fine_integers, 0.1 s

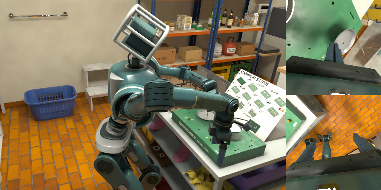R 389 -304 1036, 0 0 -100, 0 -100 0, 110. L 498 63 946, 45 -35 -82, 65 -51 57, 3. Base. Camera 144 -1110 1662, -6 89 -45, 100 9 4
38877,-30392,103607,-31414,1,-1,11000,49840,6264,94551,23200,11230,3512,271,0,0,0

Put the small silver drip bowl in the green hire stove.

38883,-30399,103613,-31418,6,-3,11000,49839,6264,92851,23188,11230,3522,0,9,-1,0
